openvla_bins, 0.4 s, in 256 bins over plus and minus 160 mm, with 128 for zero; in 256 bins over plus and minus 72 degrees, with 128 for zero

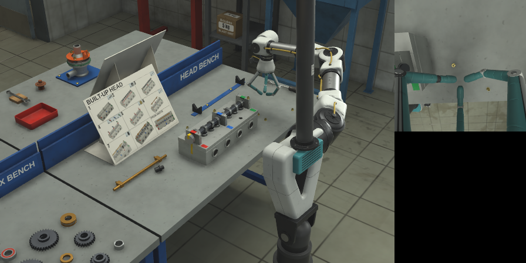R 314 -157 2623, 1 84 54, 95 -18 27, 18, tips 0 -15 167, 14 8 168, -13 8 168. Base. Camera 1388, -2 -84 -54

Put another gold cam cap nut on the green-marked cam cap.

189 149 154 128 129 129 26 128 128 128 128 128 128 128 128 128 128 128 128
